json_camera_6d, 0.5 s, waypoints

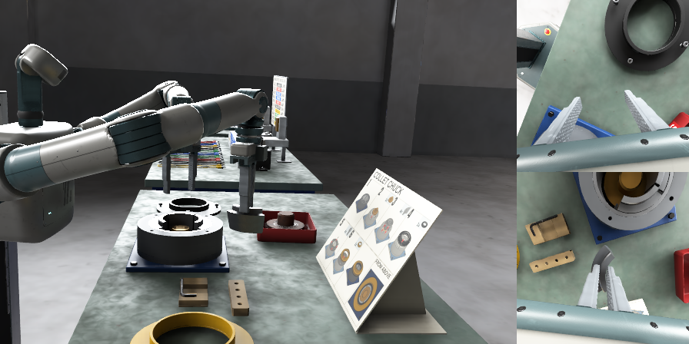R -31 87 1320, -4 98 19, 33 -17 93, 14. L -254 52 1682, -5 98 19, 73 -9 68, 84. Base. Camera 520, 5 -98 -20
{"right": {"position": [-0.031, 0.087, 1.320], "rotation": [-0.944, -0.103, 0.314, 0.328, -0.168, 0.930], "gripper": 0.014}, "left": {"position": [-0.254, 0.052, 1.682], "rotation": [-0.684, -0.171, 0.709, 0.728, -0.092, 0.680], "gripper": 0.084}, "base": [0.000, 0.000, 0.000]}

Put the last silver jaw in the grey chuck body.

{"right": {"position": [-0.198, 0.068, 1.352], "rotation": [-0.994, -0.029, -0.108, -0.101, -0.196, 0.975], "gripper": 0.000}, "left": {"position": [-0.249, 0.036, 1.874], "rotation": [-0.937, -0.118, 0.327, 0.344, -0.164, 0.925], "gripper": 0.084}, "base": [0.000, 0.000, 0.000]}
